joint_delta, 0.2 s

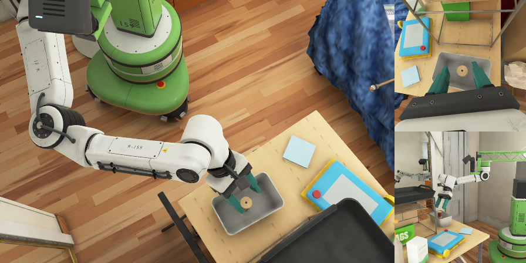R joints -23 79 -71 76 -126 70 30, 657 633 1000, 27 59 -76, 91 -41 0, 54. Torso joints 374. Camera 832 565 1864, -33 -10 -94, -29 96 0

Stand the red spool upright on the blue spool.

R530526512572522551531518 T499
